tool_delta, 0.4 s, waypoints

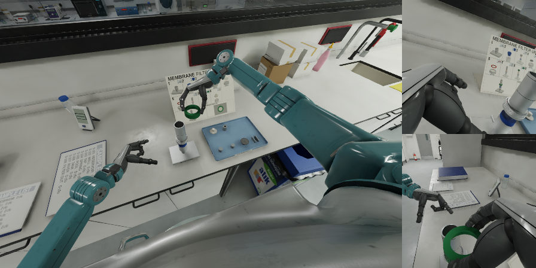R -35 373 426, -15 77 -62, -97 0 24, 62, tips 15 8 125, 21 85 126, 4 85 125. L -212 480 290, 75 50 44, 50 0 -86, 72, tips 15 12 123, 16 -106 124, 6 -44 74. Base. Camera 654, 0 78 62, 100 0 0

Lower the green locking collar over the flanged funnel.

R521525520499500501486t499517498i501490499m500493499 L500500500500500500499t500500500i500500500m500500500 B500500500
